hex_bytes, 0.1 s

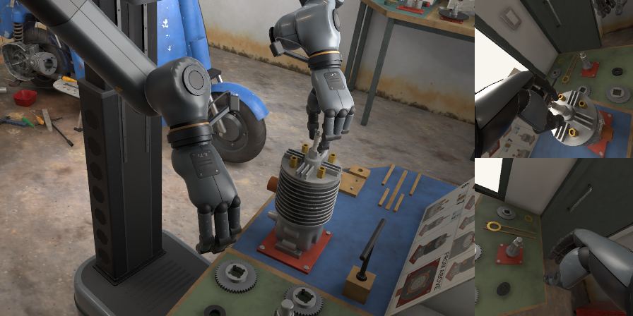R 7 492 543, -1 100 1, 48 1 -88, 28, tips 17 24 124, 26 69 125, 6 69 125, -15 69 121. L 204 477 812, -1 100 1, -37 -1 93, 16, tips 16 -24 123, 26 -70 124, 6 -44 72, -13 -40 64. Base. Camera 755, 5 55 83, 100 -9 0

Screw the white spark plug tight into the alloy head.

800800800800800800B558008008008008008008008008008008008008007FB7FF80980E54ED40800800800800800800800800800800800800800800800
